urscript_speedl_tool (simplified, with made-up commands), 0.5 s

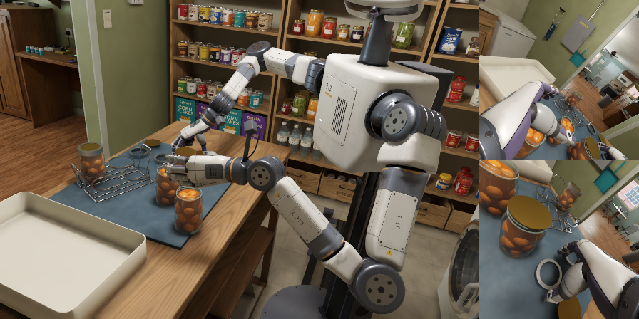R -133 561 1113, -1 100 0, -98 -1 -20, 88, tips 15 -5 124, 24 98 126, 6 98 126, -10 40 66, -22 39 60. L -96 396 775, -46 26 85, 88 0 48, 95, tips 15 9 124, 21 -101 126, 4 -102 126, -13 -103 122, -28 -101 104. Base. Camera 623, 4 45 89, 100 -8 0

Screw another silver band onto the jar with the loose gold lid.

right: speedl(in_tool([0.002, -0.001, 0.047, 0.00, -0.02, 0.00]), a=5)
right: rq_move(22)
right: set_thumb([0.000, 0.000, 0.000])
right: set_index([0.000, 0.000, 0.000])
right: set_middle([0.000, 0.000, 0.000])
right: set_ring([0.000, 0.000, 0.000])
right: set_little([0.000, 0.000, 0.000])
left: speedl(in_tool([0.000, 0.000, 0.000, 0.00, 0.00, 0.00]), a=5)
left: rq_move(3)
left: set_thumb([0.000, 0.000, 0.000])
left: set_index([0.000, 0.000, 0.000])
left: set_middle([0.000, 0.000, 0.000])
left: set_ring([0.000, 0.000, 0.000])
left: set_little([0.000, 0.000, 0.000])
set_base([0.000, 0.000, 0.000])
